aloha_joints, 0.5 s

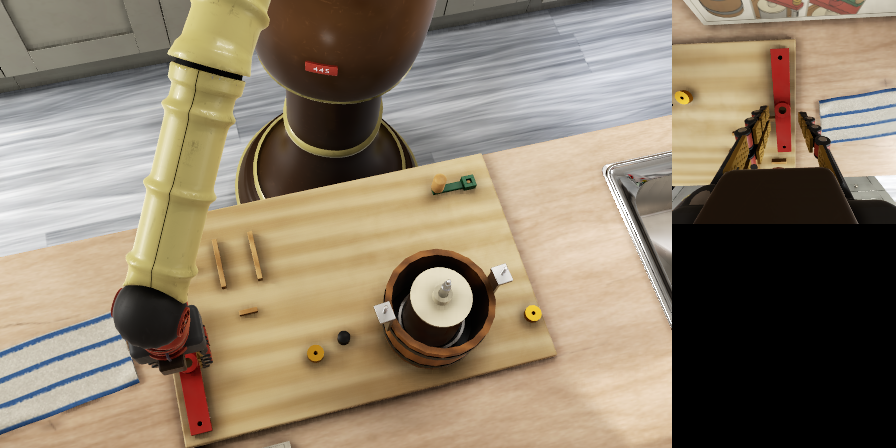R joints 7 51 26 47 -3 60 -30, 782 -99 1017, -7 -4 -100, 42 -91 0, 47. Torso joints 410. Base. Camera 1034 135 2141, -41 -4 -91, -18 98 4
[0.116, 0.893, 0.449, 0.812, -0.053, 1.050, -0.522, 0.36, 0.410, 0.000, 0.000, 0.000]

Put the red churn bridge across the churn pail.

[0.110, 0.950, 0.457, 0.791, -0.059, 1.008, -0.504, 0.35, 0.410, 0.000, 0.000, 0.000]
